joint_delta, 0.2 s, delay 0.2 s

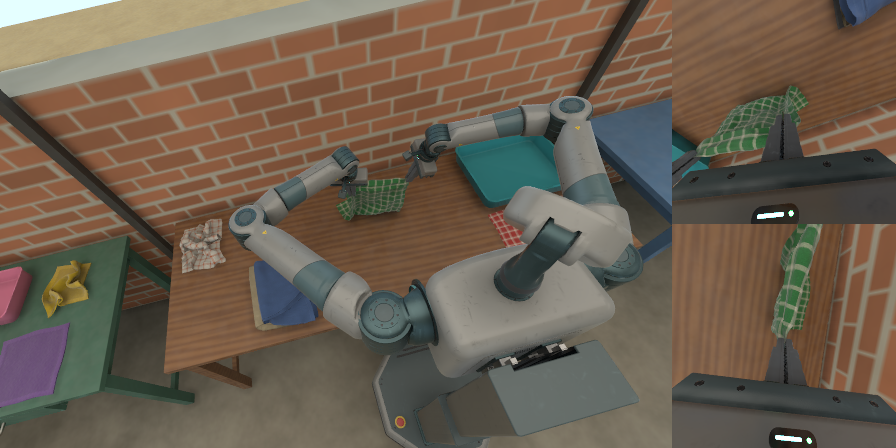R joints 96 28 -101 106 -103 67 -7, 650 -52 264, 29 17 -94, 96 -5 28, 2. L joints 87 42 -89 110 -106 79 -128, 650 176 265, 29 -10 -95, 30 96 -1, 3. Torso joints 795. Base. Camera -108 310 1198, 56 -4 -83, -23 -97 -11

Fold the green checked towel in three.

R456510480565467495556498 L456519474565479491548497 T503 B500500500
